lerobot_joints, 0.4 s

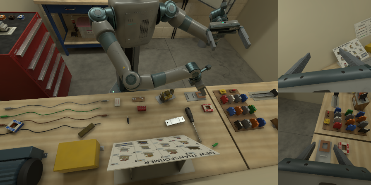R joints 67 -5 -73 82 -119 66 4, 589 310 83, 14 60 -78, 97 -24 -1, 80. L joints 44 56 -9 140 -127 63 22, 595 260 445, 88 -46 -7, -46 -86 -22, 128. Torso joints 722. Base. Camera 900 -340 775, -51 27 -82, 38 92 6
{"right_j1.pos": 66.9, "right_j2.pos": -5.3, "right_j3.pos": -72.9, "right_j4.pos": 81.7, "right_j5.pos": -118.6, "right_j6.pos": 65.8, "right_j7.pos": 4.1, "right_grip.pos": 62, "left_j1.pos": 44.4, "left_j2.pos": 56.0, "left_j3.pos": -8.5, "left_j4.pos": 140.1, "left_j5.pos": -126.5, "left_j6.pos": 63.0, "left_j7.pos": 22.3, "left_grip.pos": 100, "t1.pos": 722.1, "forward.pos": 0.0, "left.pos": 0.0, "turn_left.pos": 0.0}

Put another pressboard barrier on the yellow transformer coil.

{"right_j1.pos": 66.4, "right_j2.pos": -6.4, "right_j3.pos": -73.5, "right_j4.pos": 80.1, "right_j5.pos": -120.3, "right_j6.pos": 64.6, "right_j7.pos": 4.4, "right_grip.pos": 62, "left_j1.pos": 44.3, "left_j2.pos": 56.0, "left_j3.pos": -8.5, "left_j4.pos": 140.0, "left_j5.pos": -126.5, "left_j6.pos": 62.9, "left_j7.pos": 22.2, "left_grip.pos": 100, "t1.pos": 722.1, "forward.pos": 0.0, "left.pos": 0.1, "turn_left.pos": 0.0}
